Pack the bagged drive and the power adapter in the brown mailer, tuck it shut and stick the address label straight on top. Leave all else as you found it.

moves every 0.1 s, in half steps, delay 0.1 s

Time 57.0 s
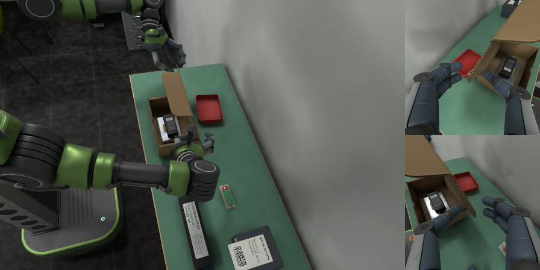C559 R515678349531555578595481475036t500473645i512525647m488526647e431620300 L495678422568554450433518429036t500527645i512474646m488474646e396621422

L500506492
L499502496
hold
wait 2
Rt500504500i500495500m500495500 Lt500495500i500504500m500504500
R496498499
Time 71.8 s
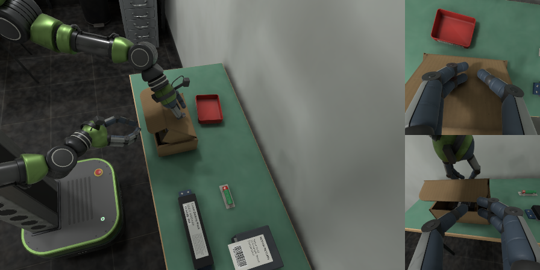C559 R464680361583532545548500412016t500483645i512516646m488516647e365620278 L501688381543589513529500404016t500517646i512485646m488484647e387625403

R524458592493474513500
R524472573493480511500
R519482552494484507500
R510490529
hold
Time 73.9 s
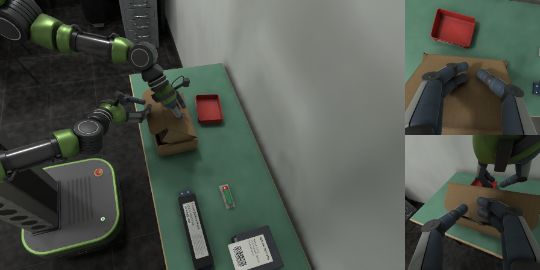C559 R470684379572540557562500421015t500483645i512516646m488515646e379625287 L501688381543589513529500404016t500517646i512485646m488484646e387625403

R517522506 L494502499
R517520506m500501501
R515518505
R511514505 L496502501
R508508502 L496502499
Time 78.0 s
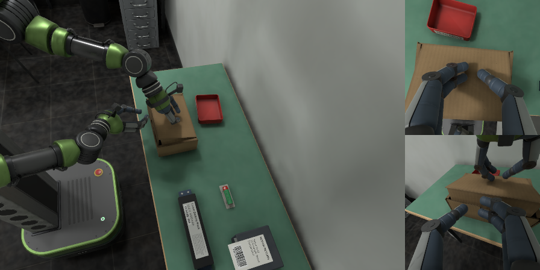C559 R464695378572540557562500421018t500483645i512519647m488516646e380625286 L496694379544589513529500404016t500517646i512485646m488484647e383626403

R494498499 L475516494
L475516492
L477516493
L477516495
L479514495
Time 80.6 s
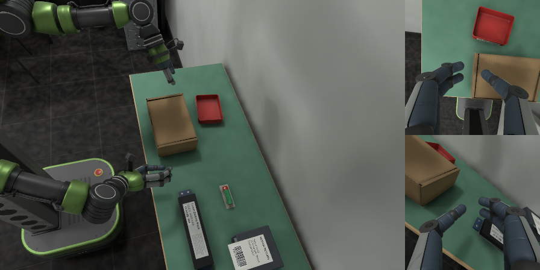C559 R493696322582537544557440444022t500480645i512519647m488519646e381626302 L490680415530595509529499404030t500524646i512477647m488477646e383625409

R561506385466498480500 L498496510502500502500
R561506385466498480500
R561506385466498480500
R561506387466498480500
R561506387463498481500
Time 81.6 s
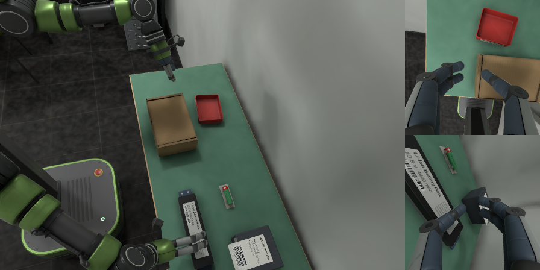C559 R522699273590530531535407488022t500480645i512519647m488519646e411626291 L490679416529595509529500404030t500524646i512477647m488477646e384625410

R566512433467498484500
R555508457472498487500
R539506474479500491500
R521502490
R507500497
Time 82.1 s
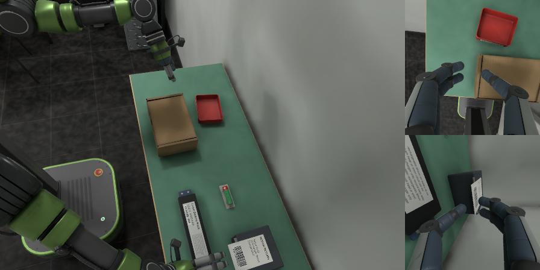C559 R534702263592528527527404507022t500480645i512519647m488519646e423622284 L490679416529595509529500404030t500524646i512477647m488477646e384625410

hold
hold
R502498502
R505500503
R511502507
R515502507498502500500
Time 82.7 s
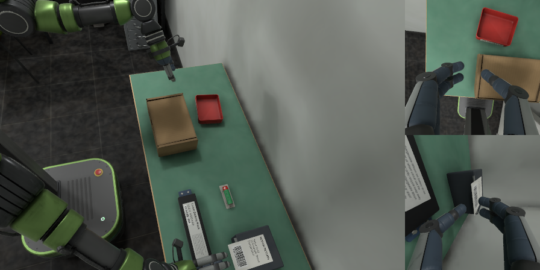C559 R535702263592528526527404507022t500480645i512519647m488519646e424621284 L490679416529595509529500404030t500524646i512477647m488477646e384625410

R518502510
R523502509
R523502509
R519502506
R515500505
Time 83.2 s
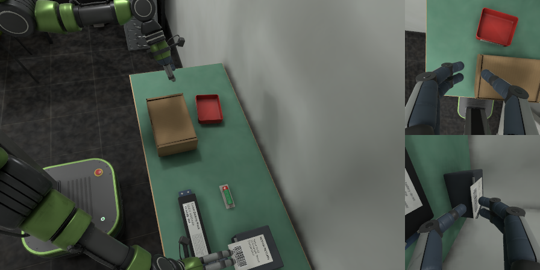C559 R539703265593528525527404508022t500480645i512519647m488519646e430619283 L490679416529595509529500404030t500524646i512477647m488477646e384625410

R509500504
hold
hold
hold
hold
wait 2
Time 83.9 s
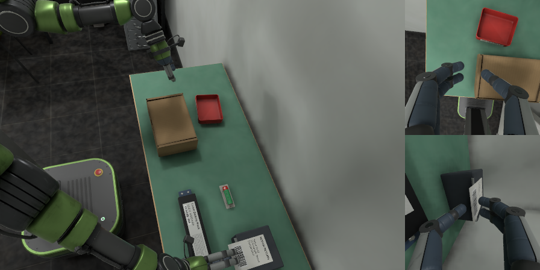C559 R541703265593528525527404508022t500480645i512519647m488519646e432618282 L490679416529595509529500404030t500524646i512477647m488477646e384625410

R495496503
hold
hold
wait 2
Rt500504500i500495500m500497500
Rt500505500m500496500
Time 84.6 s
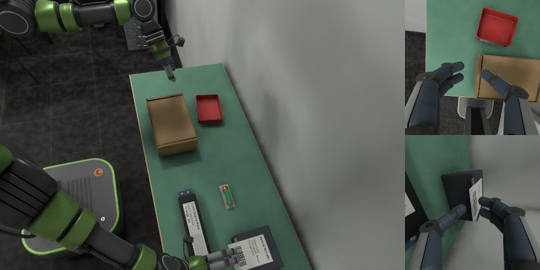C559 R541703266593528525527404508021t500480645i512519647m488519646e431619282 L490679416529595509529500404030t500524646i512477647m488477646e384625410

R498498500t500505500i500494500m500496500
Rt500505500i500494500m500496500
Rt500505500i500494500m500496500
Rt500505500i500494500m500496500
Rt500505500i500494500m500496500
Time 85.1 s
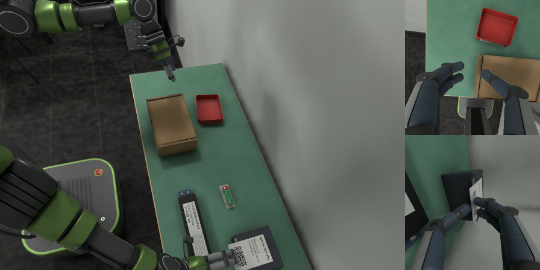C559 R541703265593528525527404508005t500489646i512509647m488513646e431618282 L490679416529595509529500404030t500524646i512477647m488477646e384625410

Rt500505500m500496500
Rt500504500i500498499m500496500
Rm500495500
Rt500501499i500498499m500495500
R500496502t500503499i500496499m500499500
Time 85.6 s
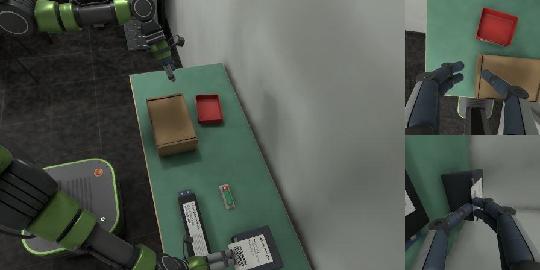C559 R541703265593528525527404508000t500492646i512508647m488508647e431619282 L490679416529595509529500404030t500524646i512477647m488477646e384625410

R500494502t500508496i500493497m500497498
R498484502t500512495i500491496m500495497
R496474501t500513494i500490495m500493496
R490456500t500512495i500490496m500493497
R484442498t500511495
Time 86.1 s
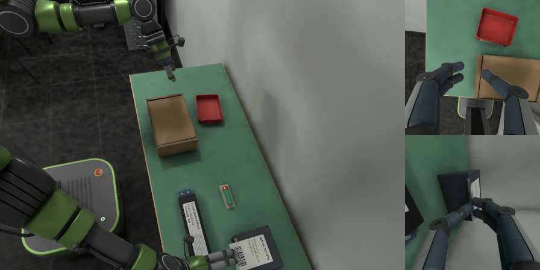C559 R541699266593528525527404508000t500494645i512507647m488508646e428620284 L490680416529595509529500404030t500524646i512477647m488477646e384625410

R477422501
R476412507
R468412525
R463420547
R454438576500498500500
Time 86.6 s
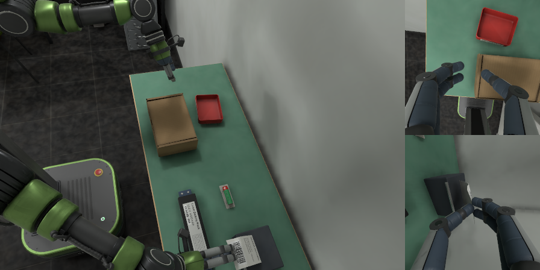C559 R535682269593528525527404508000t500495645i512507647m488508646e413625291 L490679416529595509529500404030t500524646i512477647m488477646e384625410

R447454597
R443474614500498502500
R441486624
R442496628
R440500628
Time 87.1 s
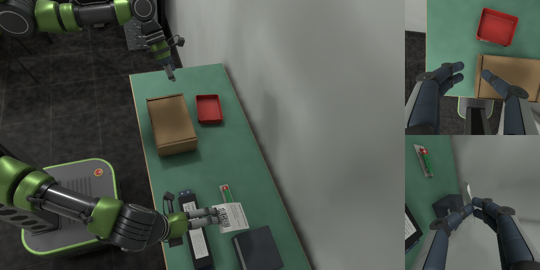C559 R524676292592530525529405508000t500495645i512507647m488508646e395627300 L490679416529595509529500404030t500524646i512477647m488477646e384625410

R443504626500498500500
R443504626
R443504626
R441506626
R441506626502496500500
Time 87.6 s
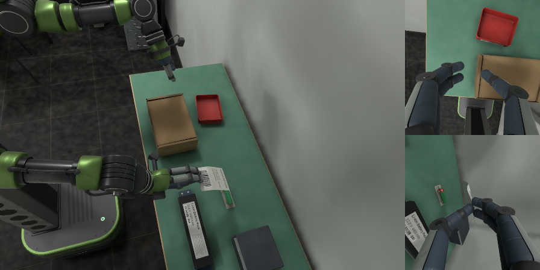C559 R511678320592530525529405509000t500494645i512507647m488508646e381626298 L490679416529595509529500404030t500524646i512477647m488477646e384625410

R443506626
R444506627502496498500
R443508626
R443508626
R443508626500498498500
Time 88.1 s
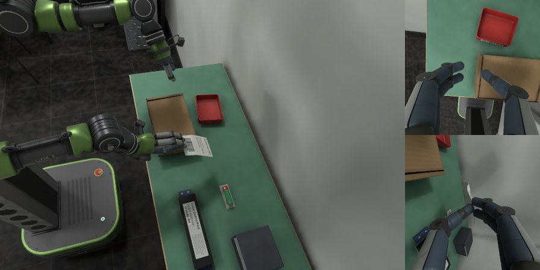C559 R499679348592530527528404509000t500494645i512507647m488508646e381626291 L490679416529595509529500404030t500524646i512477647m488477646e384625410

R443508626
R445510625501500496500
R450510614
R457512601t500509496m500492497
R467510574
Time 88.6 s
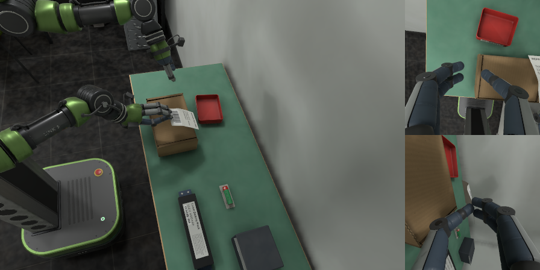C559 R489681372592528527526404508000t500494645i512507647m488508646e389627292 L490679416529595509529500404030t500524646i512477647m488477646e384625410

R476508552
R486504526
hold
hold
hold
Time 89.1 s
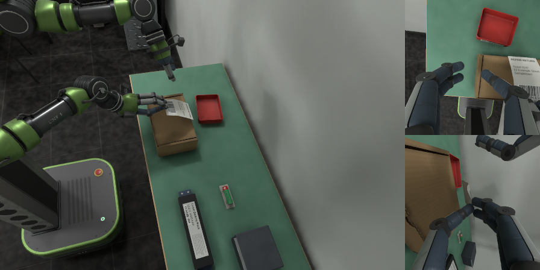C559 R485683381592528527527404508000t500494645i512507647m488507646e394627297 L490679416529595509529500404030t500524646i512477647m488477646e384625410

hold
hold
R500500498
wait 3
R498502498
R498506498
R497514497 L501500496
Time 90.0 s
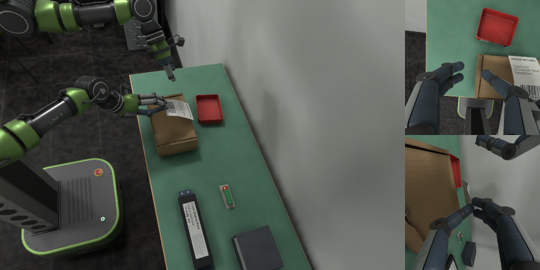C559 R485683380592528527527404508000t500494645i512507647m488507646e394627297 L490679416529595509529500404030t500524646i512477647m488477646e384625410

R494520499 L502502490498500500500
R494528499 L507504479496500501500
R492532498 L511506468494500501500
R491534496 L521510453491500502500
R489534495 L525512442489502504500
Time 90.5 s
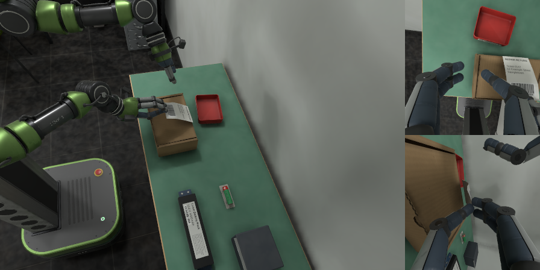C559 R484689380592528527526404508000t500494645i512507647m488507646e394627298 L492680412529595507529498404030t500524646i512477647m488477646e386625409

R489532495 L527516434487502503500
R488528497t500508496i500490495m500491496 L528516431485502503500
R490520498 L528516431485500503500
R492512498 L530516431485500505500
R496504499502500498500 L530516431487500505500
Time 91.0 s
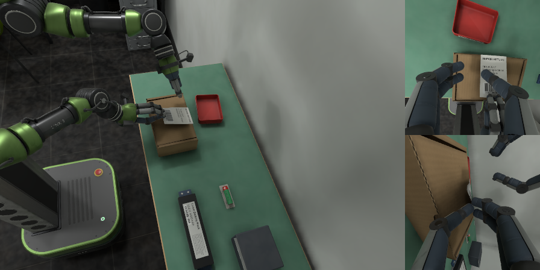C559 R482695380592528527527404508000t500494645i512506647m488507646e395627298 L498684398526596497528489405030t500524646i512477647m488477646e394623408

L528516431487502505500
L525520436487502503500
L523524444487500501500
L518532457489500502500
L511536470
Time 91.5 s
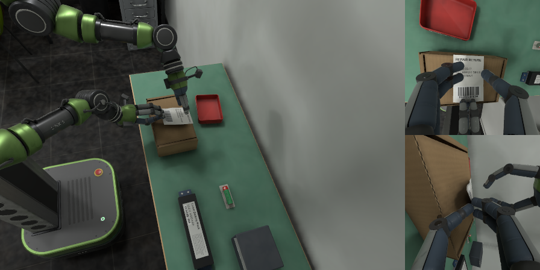C559 R482695379592527527526404507000t500494645i512506647m488507646e395627298 L505689384523597487528481406030t500524646i512477647m488477646e403619406

R498500500 L504538484
L500538492
L498534498
R498498500 L498528500
L498520502
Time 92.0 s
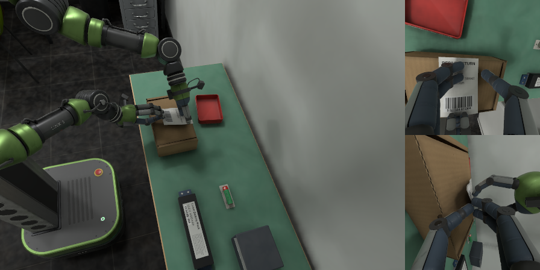C559 R482696379592527527526404507000t500494645i512506647m488507646e395627298 L506697381522596486528479406030t500524646i512477647m488477646e407617406

L498516502
L496516499m500498502
L497516497m500497503
Lm500494503
L497514497m500493504
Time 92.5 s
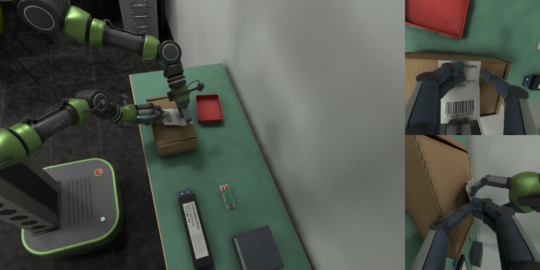C559 R482696379592527527526404507000t500494645i512506647m488507646e395627299 L506699381522596486528480406027t500524646i512478646m488481644e409617406

Lm500492504
Lm500491505
Li500498501m500490505
Lm500489505
L497512497m500488505
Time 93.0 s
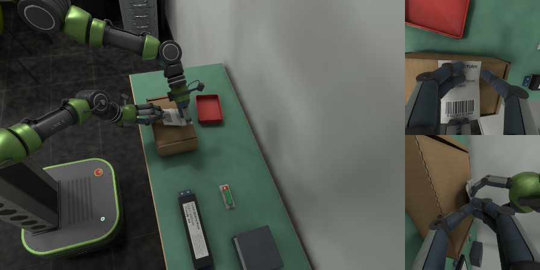C559 R482696379592527527526404507000t500494645i512506647m488507646e395627299 L506699381522597486528480406027t500524646i512478646m488481644e409617406

L497508497i500498501m500487506
L497502497m500486506
L496492499
R498496500 L498480502i500501500m500486505
R498494500 L500466502
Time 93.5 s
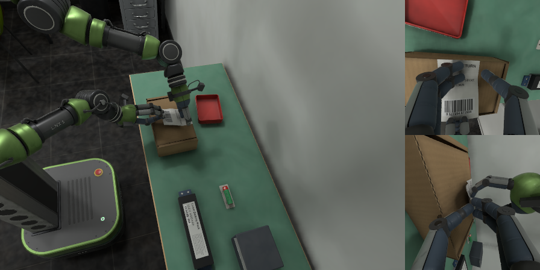C559 R482696379592527527526404507000t500494645i512506647m488507646e395627298 L506698381522597486528480406030t500524646i512476647m488477648e408617405

R496490499 L500456502m500491501
R494484499 L502452500m500503498
R492478498 L500460502m500509497
R492474498 L500470500m500509497
R493476496
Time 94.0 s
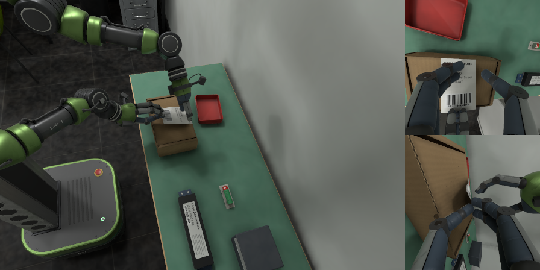C559 R482693379592527527526404507000t500494645i512506647m488507646e394627297 L507689381523596486528479406032t500524646i512477647m488473648e405619406

R495478497 L500492500
R495482497
R496486499
hold
hold
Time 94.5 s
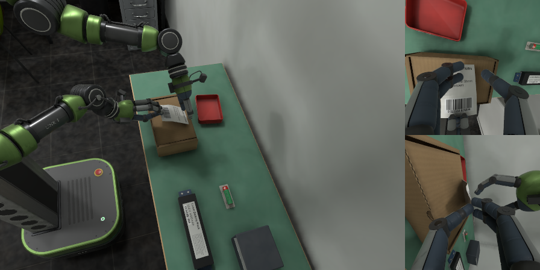C559 R481689379592527527526404507000t500494645i512506647m488507646e393627295 L507688381523596486528479406030t500524646i512477647m488477647e405619406

Ri500491496m500491495
hold
hold
hold
hold
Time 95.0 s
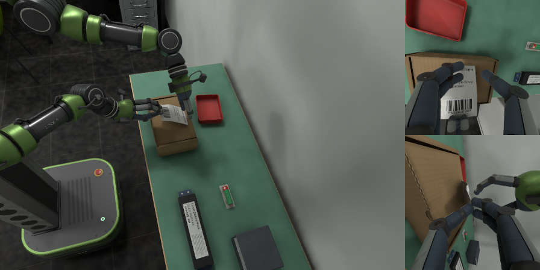C559 R481689379592527527526404507000t500494645i512506647m488506645e393627295 L507688381523596486528479406030t500524646i512477647m488477647e405619406

L498498498
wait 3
R496502499
R496504501 L496500499
R494510501 L496504499
R493514503498498502500 L496508499
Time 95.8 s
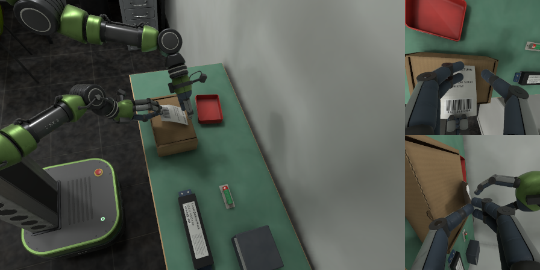C559 R481689379592527527526404507000t500494645i512506647m488506645e393627295 L507688381523596486528479406030t500524646i512477647m488477647e405619406

R492520500 L496516499
R492522500 L494522499
R492522500500500500500 L494530499
R494520501 L492532500
R494516501 L494530501
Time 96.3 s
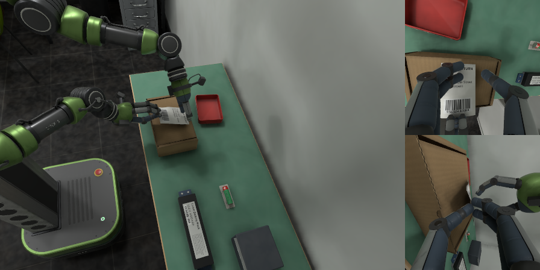C559 R479694379592528528527404508000t500494645i512506647m488506645e394627296 L506693381523596485528479406030t500524646i512477647m488477647e406618406

R496510499 L494528501
L496524499
L498520500
L498516500
L498516500
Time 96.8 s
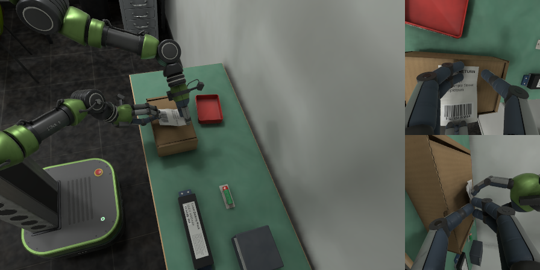C559 R479696379592528528527404508000t500494645i512506647m488506645e394627297 L506698381523596486528479406029t500524646i512477647m488478646e407617406

L497516497
L497516497m500497502
hold
Lm500495503
L497514495i500499500m500494504
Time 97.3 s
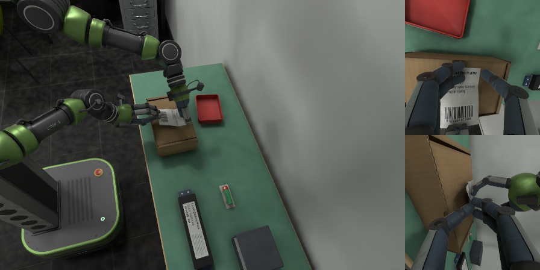C559 R479696379592528528527404508000t500494645i512506647m488506645e394627297 L506699382522596486528480406028t500524646i512478647m488480644e408617406

hold
Lm500493505
Rt500507497i500493497m500494497 Lm500492505
Rt500502499i500498499m500498499
R496498499t500499500i500501500m500501500 Lm500491505
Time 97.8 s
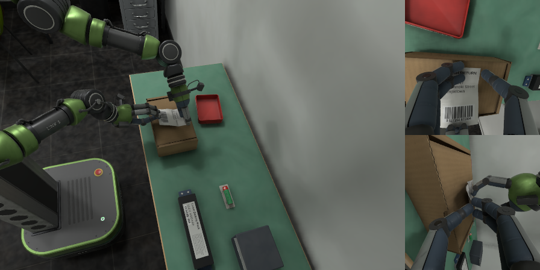C559 R479696379592528528527404508000t500494645i512506647m488507645e394627297 L506699382522597486528480406029t500524646i512477647m488480645e409617406

R494496499t500498500i500502500m500502500 Lm500490505
R493494496t500497500i500503500m500503500
Rt500497499i500505500m500505500 Lm500489506
R495498497t500495499i500506500m500505501 L497516497
R495500497t500496499 Lm500488506
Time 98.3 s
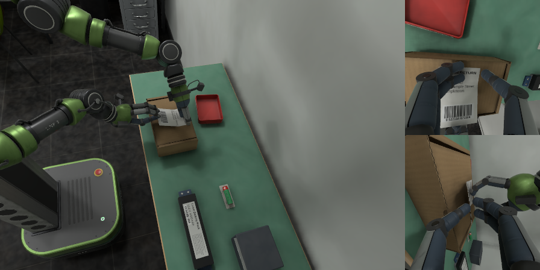C559 R478695379592528528526404508007t500486646i512510647m488511645e394627296 L506698381522597486528480406029t500524646i512477647m488480645e409617406

R495500497t500498499 Lm500487505
hold
Rt500502498m500501500 Lm500486505
R497500497t500503498 Lm500485505
R495500497t500504498
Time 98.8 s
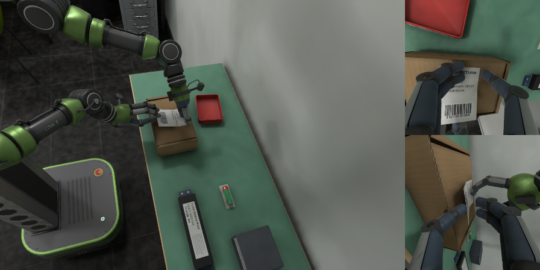C559 R478695379592528528526404508015t500481646i512514647m488513646e394627296 L506698381522597486529480406029t500524646i512477647m488480646e409617406

Rt500505498 Lm500484505
Rt500505499
Rt500501501 Lm500483505
R500500500
R500500500
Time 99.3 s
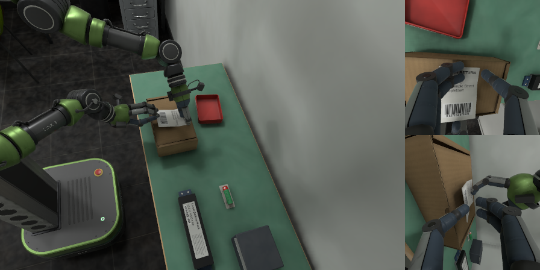C559 R477695379592528528526404508011t500486645i512514647m488514646e393627295 L506698381522597486528480406029t500524646i512477647m488479646e409617406

Lm500483504
R498500498 Lm500482504
hold
hold
R500500500 Lm500482505
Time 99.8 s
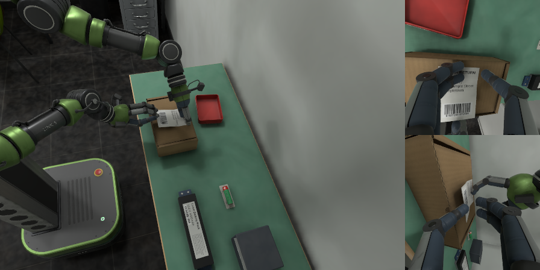C559 R477695378592528528526404508012t500485646i512514647m488514646e393627295 L506698381522597486528480406029t500524646i512477647m488478646e409617406

Lm500481505
R498500500
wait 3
Lm500480505
hold
R502502502
hold
Lm500480504
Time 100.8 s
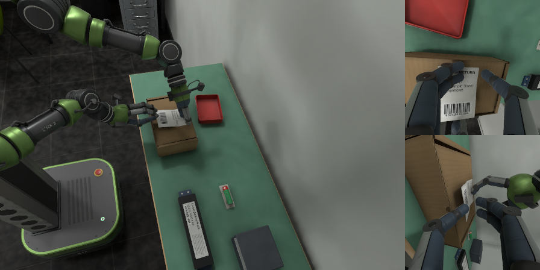C559 R476695378592528528526404508012t500485646i512514647m488514646e393627295 L506698381522597486529480406030t500524646i512477647m488478646e409617405

R502502500
Lm500479504
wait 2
R497500497t500492500i500508500m500509500
R489498493t500486500i500514500m500514500 L492518500
R477498484 L490516500
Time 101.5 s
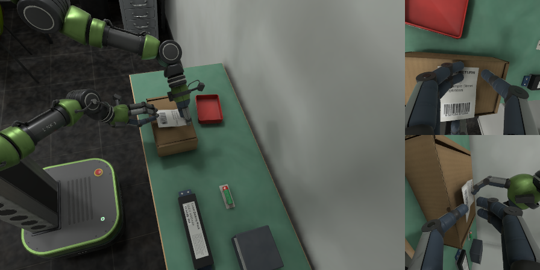C559 R476695378592528528527404508025t500478646i512520647m488520646e393627294 L506698381522597486529480406030t500524646i512477647m488477646e409617405

R468494476 L486514499
R459486464 L478512497m500479504
R454476451 L471512493
R451464437 L463512492m500479504
R455456426 L457514490
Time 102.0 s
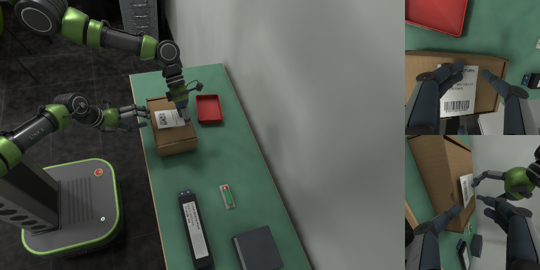C559 R468692370592528528527404508040t500471646i512528647m488528646e388626283 L504698380523596486528480406031t500524646i512477647m488474647e405619405

R461454428 L455514492
R468458433 L455516492m500484503
R477468450 L455518490498500502500m500486503
R483476465 L455518490m500488502
L455518490m500489502
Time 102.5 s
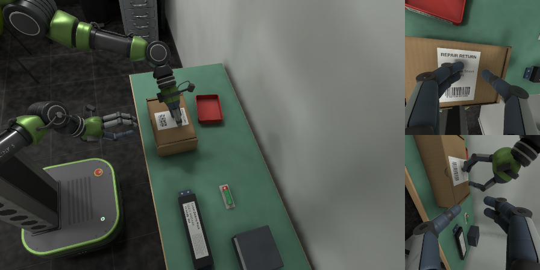C559 R461683356592528528527404508040t500471646i512528647m488528646e382621268 L497697378523596486528480406033t500524646i512477647m488471648e397622405

R495494495 L455518490m500490502
L455518490m500491502
R498500500 L455516490m500492502
L455516490m500493502
L459516491m500494502
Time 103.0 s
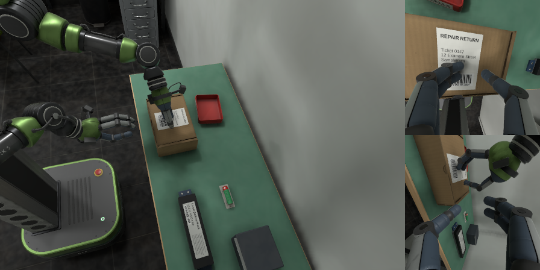C559 R461683356592528528527404508040t500471646i512528647m488528646e382621267 L490698376523596486528480406032t500524646i512477647m488473648e389624404

L467516492m500494501
L477514495m500494501
L488514497m500494501
L500512500m500494502
L511510505
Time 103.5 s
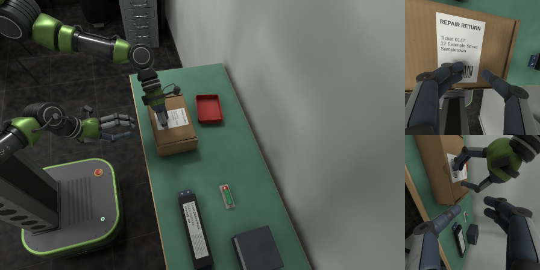C559 R460683356592528528527404508040t500471646i512528647m488528646e382621267 L487699375523596486528480406031t500524646i512477647m488475646e386625404

L523510507m500495503
L531508509
L535508510
L534508512m500493503
L534508512
